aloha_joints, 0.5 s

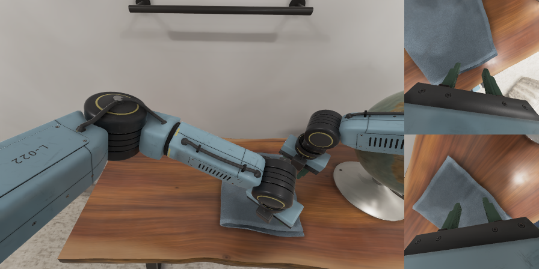R joints 88 49 -115 104 73 -62 -82, 453 -258 862, 15 -2 -99, -60 -80 -7, 50. L joints 78 -7 -107 94 62 -63 70, 310 -169 861, 15 -27 -95, -65 -75 11, 51. Torso joints 318. Camera 102 5 1352, 71 5 -71, 7 -100 0
[1.354, -0.125, -1.871, 1.648, 1.089, -1.108, 1.221, 0.46, 1.539, 0.851, -1.999, 1.815, 1.277, -1.078, -1.428, 0.45, 0.318]

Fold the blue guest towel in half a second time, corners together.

[1.452, -0.060, -1.952, 1.730, 1.257, -1.143, 0.678, 0.46, 1.475, 1.027, -1.992, 2.122, 1.129, -1.150, -0.729, 0.45, 0.316]
